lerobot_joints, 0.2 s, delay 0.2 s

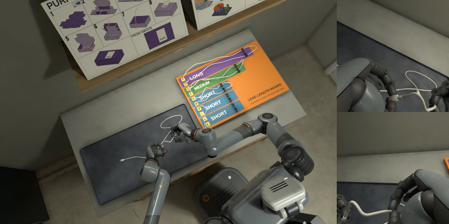R joints 37 29 -55 122 14 -78 116, 524 84 161, 13 68 -72, 92 -35 -16, 0, tips 17 39 107, 24 49 109, 6 45 63, -14 43 56. L joints 52 93 -62 133 79 -40 103, 516 157 168, -10 -75 -65, -82 -31 48, 0, tips 16 -35 107, 25 -55 108, 6 -45 64, -14 -42 56. Torso joints 649. Base. Camera 286 218 1508, 25 -14 -96, -63 -77 -5
{"right_j1.pos": 37.4, "right_j2.pos": 29.5, "right_j3.pos": -55.3, "right_j4.pos": 121.8, "right_j5.pos": 13.7, "right_j6.pos": -78.4, "right_j7.pos": 116.4, "right_grip.pos": 0, "right_thumb_x.pos": 17.2, "right_thumb_y.pos": 39.0, "right_thumb_z.pos": 107.1, "right_index_x.pos": 24.1, "right_index_y.pos": 49.4, "right_index_z.pos": 108.7, "right_middle_x.pos": 5.6, "right_middle_y.pos": 45.0, "right_middle_z.pos": 63.3, "right_ring_x.pos": -13.6, "right_ring_y.pos": 42.9, "right_ring_z.pos": 56.2, "left_j1.pos": 52.4, "left_j2.pos": 92.6, "left_j3.pos": -62.4, "left_j4.pos": 133.2, "left_j5.pos": 79.0, "left_j6.pos": -40.2, "left_j7.pos": 103.1, "left_grip.pos": 0, "left_thumb_x.pos": 15.9, "left_thumb_y.pos": -35.4, "left_thumb_z.pos": 106.5, "left_index_x.pos": 24.7, "left_index_y.pos": -54.9, "left_index_z.pos": 108.1, "left_middle_x.pos": 5.6, "left_middle_y.pos": -44.9, "left_middle_z.pos": 63.6, "left_ring_x.pos": -13.5, "left_ring_y.pos": -42.4, "left_ring_z.pos": 56.4, "t1.pos": 649.2, "forward.pos": 0.0, "left.pos": 0.0, "turn_left.pos": 0.0}

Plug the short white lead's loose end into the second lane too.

{"right_j1.pos": 40.8, "right_j2.pos": 30.3, "right_j3.pos": -54.1, "right_j4.pos": 122.0, "right_j5.pos": 17.6, "right_j6.pos": -81.8, "right_j7.pos": 112.6, "right_grip.pos": 1, "right_thumb_x.pos": 18.3, "right_thumb_y.pos": 47.4, "right_thumb_z.pos": 103.0, "right_index_x.pos": 23.3, "right_index_y.pos": 41.5, "right_index_z.pos": 103.6, "right_middle_x.pos": 5.6, "right_middle_y.pos": 45.0, "right_middle_z.pos": 63.2, "right_ring_x.pos": -13.4, "right_ring_y.pos": 42.3, "right_ring_z.pos": 56.6, "left_j1.pos": 52.4, "left_j2.pos": 89.6, "left_j3.pos": -64.1, "left_j4.pos": 131.6, "left_j5.pos": 68.6, "left_j6.pos": -42.8, "left_j7.pos": 98.2, "left_grip.pos": 0, "left_thumb_x.pos": 19.5, "left_thumb_y.pos": -45.3, "left_thumb_z.pos": 101.7, "left_index_x.pos": 23.7, "left_index_y.pos": -45.6, "left_index_z.pos": 102.8, "left_middle_x.pos": 5.6, "left_middle_y.pos": -44.5, "left_middle_z.pos": 63.9, "left_ring_x.pos": -13.3, "left_ring_y.pos": -41.7, "left_ring_z.pos": 57.0, "t1.pos": 649.2, "forward.pos": 0.0, "left.pos": 0.0, "turn_left.pos": 0.0}
